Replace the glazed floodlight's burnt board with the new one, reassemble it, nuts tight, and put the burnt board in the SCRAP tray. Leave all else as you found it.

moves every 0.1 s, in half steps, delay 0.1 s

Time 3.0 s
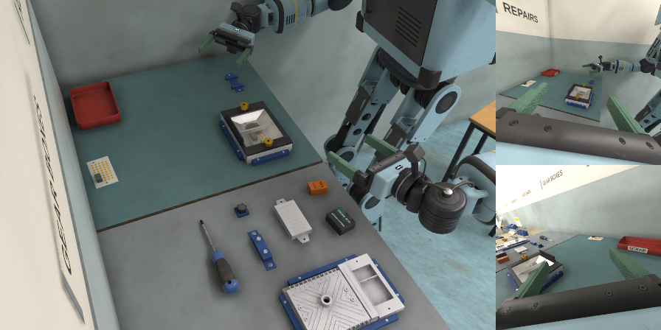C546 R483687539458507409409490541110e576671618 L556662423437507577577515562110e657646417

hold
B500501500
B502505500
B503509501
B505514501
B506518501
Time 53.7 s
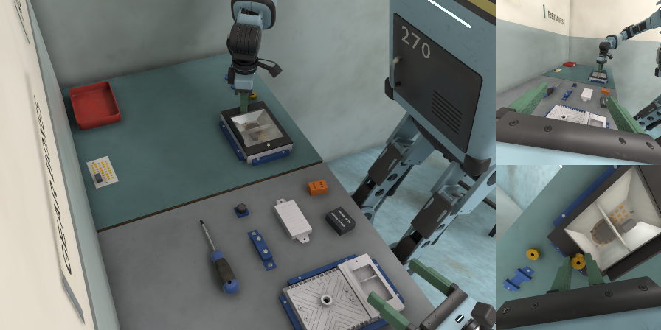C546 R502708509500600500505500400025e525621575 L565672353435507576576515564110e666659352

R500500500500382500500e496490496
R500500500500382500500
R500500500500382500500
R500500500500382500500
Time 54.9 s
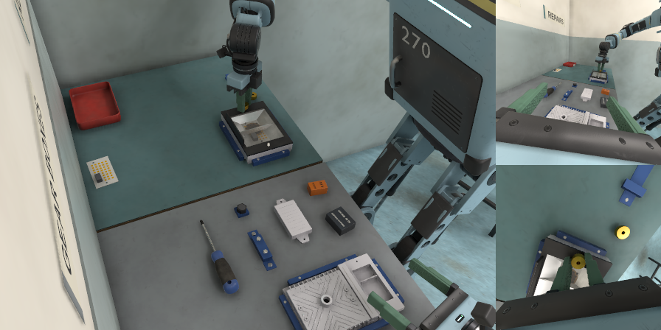C546 R502708509501600500539500592025e522616574 L565672353435507576576515564110e666659352

R500500500500382500500
R500500500500384500500
R500500500500382500500e496488496
R500500500500390500500
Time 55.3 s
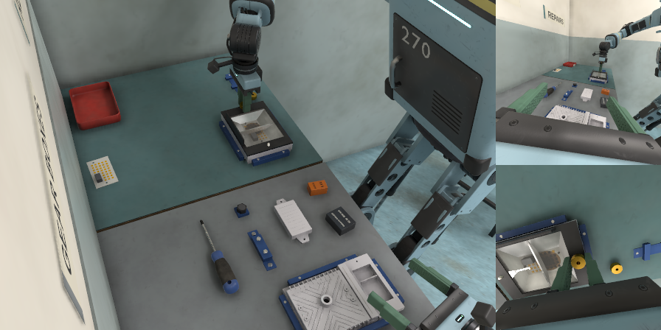C546 R502707509501600500453500588025e522615573 L565672353435507576576515564110e666659352

R500500500498430500500
hold
hold
R500500500500500500500
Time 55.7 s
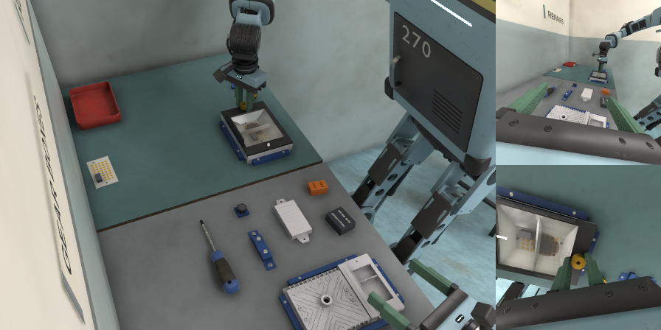C546 R502707509501600500421500561025e521614573 L565672353435507576576515564110e666659352

hold
R500500498500506500510
R500500500500530500500
R500500500500560500500
R500500500500588500500
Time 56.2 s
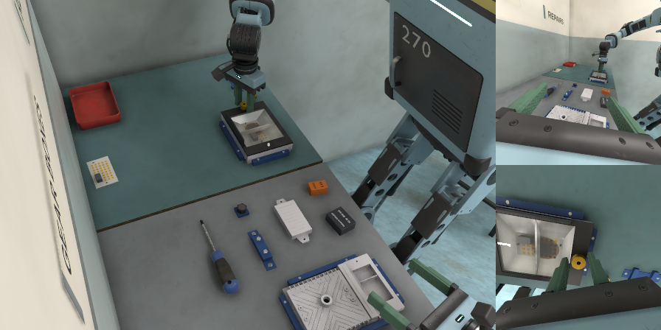C546 R502707509501600500432500573035e521614573 L565672353435507576576515564110e666659352

R500500500500608500500e502504502
R500500500500616500500
R500500500500616498500
R500500500500618498500
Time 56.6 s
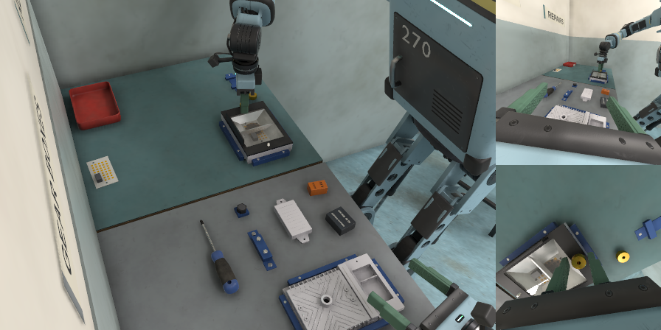C546 R502707509501600500506500600035e522615573 L565672353435507576576515564110e666659352

R500500500500618500500e502502504
R500500502500618500500
R500500500500616500500
R500500500500618500500
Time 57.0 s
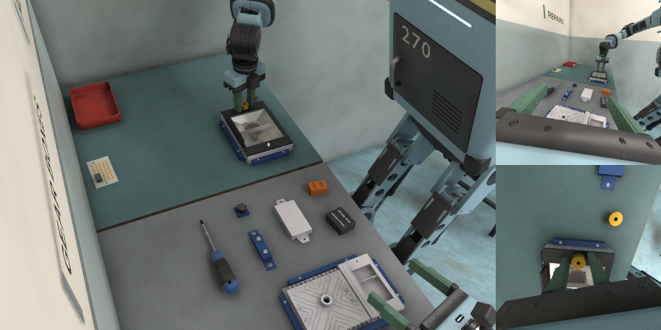C546 R502707509500600500582500558035e523617574 L565672353435507576576515564110e666659352

R500500500500618498500e502504500
R500500500500618498500
R500500498500618500500
R502502500500618500500
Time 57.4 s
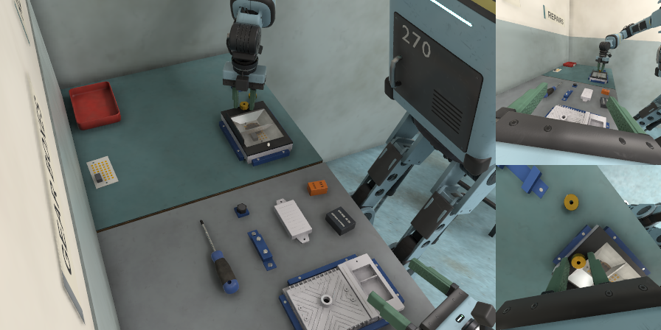C546 R502707509501600500596499472035e524618575 L565672353435507576576515564110e666659352

R500500500500618500500e500502502
R500500500500618498500
R500498500500616498500
R500500500500616500500
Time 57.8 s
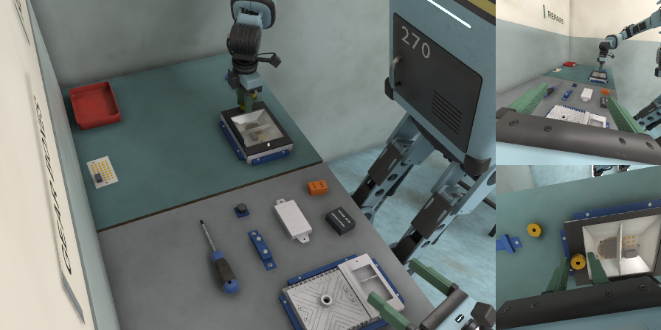C546 R502707509501600500538500407035e524620575 L565672353435507576576515564110e666659352

R500502500500618500500
R500500500500618500500e502502500
R500500500500616500500
R500500500500616500500
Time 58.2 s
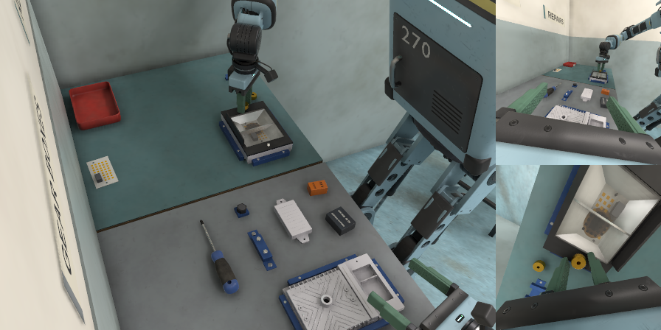C546 R502707509500600500451500413035e525621575 L565672353435507576576515564110e666659352

R502502500500610498500
R500500500500568500500
R500500500500524500500
hold
